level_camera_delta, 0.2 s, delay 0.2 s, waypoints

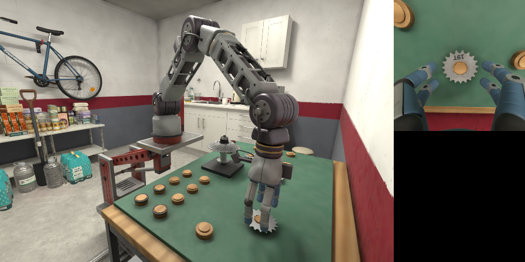R 167 299 384, 0 100 -1, 57 0 82, 81, tips 18 -48 147, 18 49 147, -18 48 147, -18 -49 147. Camera 359, 0 24 97, 100 -1 0

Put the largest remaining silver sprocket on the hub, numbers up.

R500527502500491500499t500499500i500499500m500499500r500501500
